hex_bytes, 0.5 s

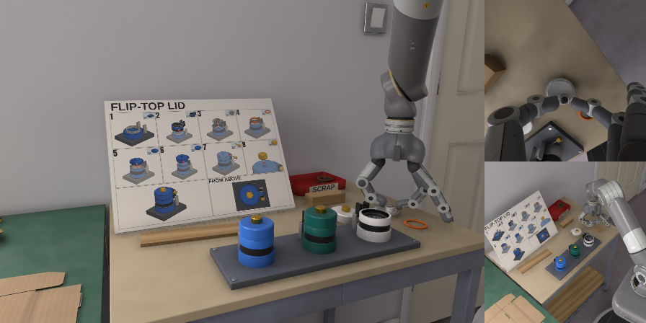R 349 278 747, 0 100 0, 91 0 -41, 19, tips 0 -22 158, 30 113 167, 0 20 161, -30 111 167. Base. Camera 303, 0 22 97, 100 0 0

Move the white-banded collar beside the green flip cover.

6EF7CC6CC8018027BDCF68007998068008257E88008607FE80085E7BC800800800
